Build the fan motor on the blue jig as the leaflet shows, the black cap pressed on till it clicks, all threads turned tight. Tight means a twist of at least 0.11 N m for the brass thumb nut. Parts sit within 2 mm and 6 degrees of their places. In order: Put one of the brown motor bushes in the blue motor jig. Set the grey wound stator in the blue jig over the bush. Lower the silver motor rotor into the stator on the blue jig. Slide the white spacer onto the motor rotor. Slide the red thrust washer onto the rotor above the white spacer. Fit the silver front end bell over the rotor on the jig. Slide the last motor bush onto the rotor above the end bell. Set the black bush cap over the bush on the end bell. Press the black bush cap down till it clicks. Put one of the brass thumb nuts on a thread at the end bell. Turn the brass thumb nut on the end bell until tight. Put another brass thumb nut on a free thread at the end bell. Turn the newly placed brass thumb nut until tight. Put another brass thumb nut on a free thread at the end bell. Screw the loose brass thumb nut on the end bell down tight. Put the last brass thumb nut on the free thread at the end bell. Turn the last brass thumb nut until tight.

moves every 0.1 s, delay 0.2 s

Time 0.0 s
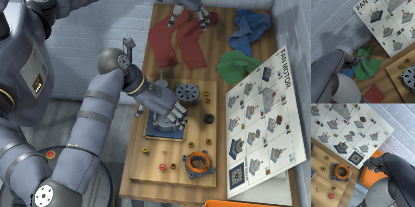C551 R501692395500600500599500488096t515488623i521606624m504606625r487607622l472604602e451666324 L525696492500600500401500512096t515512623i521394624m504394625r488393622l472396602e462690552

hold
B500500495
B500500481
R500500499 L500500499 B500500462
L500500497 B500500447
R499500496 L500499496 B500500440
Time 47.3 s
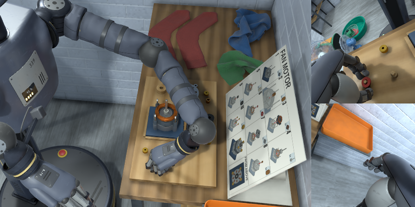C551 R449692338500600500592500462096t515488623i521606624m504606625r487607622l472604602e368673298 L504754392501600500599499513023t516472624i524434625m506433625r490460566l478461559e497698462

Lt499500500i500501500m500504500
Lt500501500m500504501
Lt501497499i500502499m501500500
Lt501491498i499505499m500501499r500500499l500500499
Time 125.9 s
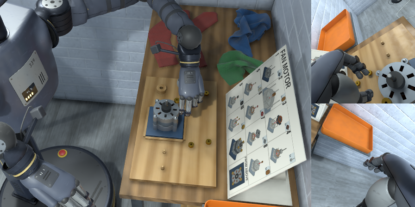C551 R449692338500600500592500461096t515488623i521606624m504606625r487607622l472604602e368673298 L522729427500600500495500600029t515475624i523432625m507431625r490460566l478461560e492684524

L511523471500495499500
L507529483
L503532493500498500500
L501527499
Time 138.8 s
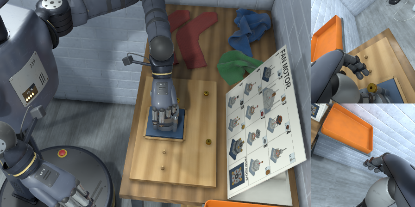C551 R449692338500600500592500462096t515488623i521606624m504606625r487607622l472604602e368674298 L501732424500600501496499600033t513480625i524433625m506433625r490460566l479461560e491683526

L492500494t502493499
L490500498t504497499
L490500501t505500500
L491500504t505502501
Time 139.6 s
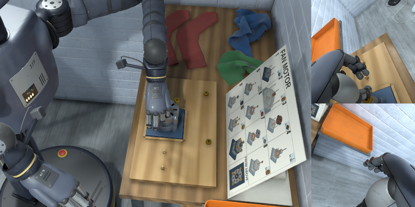C551 R449692337500600500592500461096t515488623i521606624m504606625r487607622l472604602e368674298 L495732422501600501496499600020t516467623i524433625m506433625r490460566l479461560e491683526

L508500510t497510502
L509500510t495510502
L507501509t493508501
L503500506t495502500
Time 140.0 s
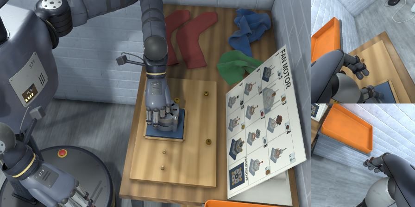C551 R448692338500600500592500462096t515488623i521606624m504606625r487607622l472604602e368674298 L497732426500600501496499600026t520474624i524433625m506433625r490460566l479461560e488683530

L500499503t499497499
L499499502t500496499
hold
Lt501498500
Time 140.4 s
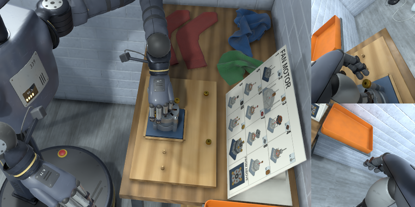C551 R449692338500600500592500462096t515488623i521606624m504606625r487607622l472604602e368674298 L498732429501600501496499600029t514477625i524433625m506433625r490460566l479461560e487683531

hold
hold
L501501495e503497496
L502501491499500500500
L505501491
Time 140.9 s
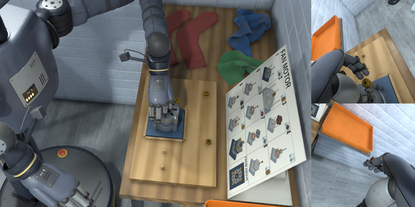C551 R449692338500600500592500462096t515488623i521606624m504606625r487607622l472604602e368673298 L498732429501600501496499600026t515474624i524433625m506433625r490460566l479461560e488683531

L508501492
L508500491t499495499
L506500490t498492499
L501500489t499491499
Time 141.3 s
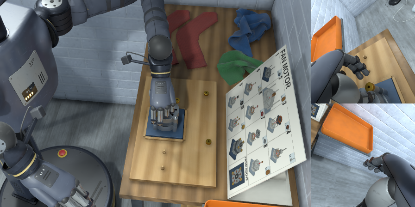C551 R449692338500600500592500462096t515488623i521606624m504606625r487607622l472604602e368673298 L500733425500600500496500600032t516480625i524433625m506433625r490460566l479461560e490683528

L496499490t501490499
L493499493t503493499
L490500496
L490500500t503499500
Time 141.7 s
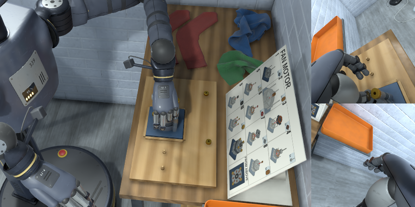C551 R449692337500600500592500461096t515488623i521606624m504606625r487607622l472604602e368673298 L500733421500600500496500600024t512471624i524433625m506433625r490460566l479461560e492683524

L491500502t502502500
L493500505t501503500
L495500508t501504500
L499500509t500506501
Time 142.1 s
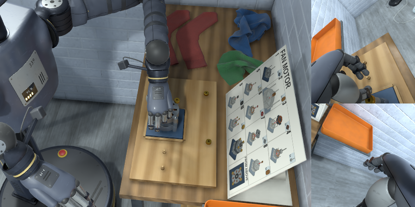C551 R449692338500600500592500461096t515488623i521606624m504606625r487607622l472604602e368673298 L496733421501600500496500600021t516468623i524433625m506433625r490460566l479461560e491683525

L503501510t499508502
L507501509t498510502
L510501507t495511502
L513501503t493511502
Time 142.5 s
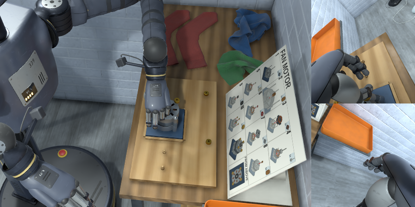C551 R448692337500600500592500461096t515488623i521606624m504606625r487607622l472604602e368673298 L496732424500600500496500600019t520467623i524433625m506433625r490460566l479461560e489683528

L515500499t490509501
L512500494t489503500
L507500491t490497499
L501499490t495495500
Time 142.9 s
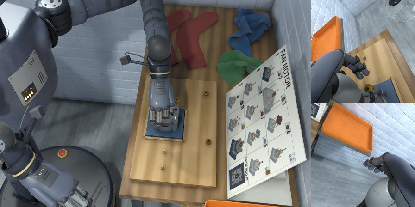C551 R449692338500600500592500462096t515488623i521606624m504606625r487607622l472604602e368673298 L500733425500600500496500600035t516482625i524433625m506433625r490460566l479461560e490683528

L498499491t498494500
L494500494t503495500e503496495
L492500496t505495499
L490500499t507496500
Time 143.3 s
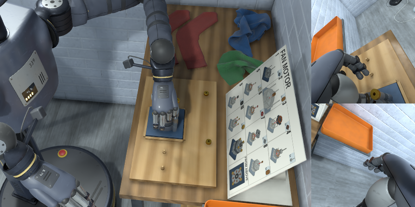C551 R449692338500600500592500462096t515488623i521606624m504606625r487607622l472604602e368673298 L500733422500600500496500600031t509478625i524433625m506433625r490460566l479461560e491684525

L488501502t508497500
L490501506t509500501
L494501509t508504501
L499501511t504505501
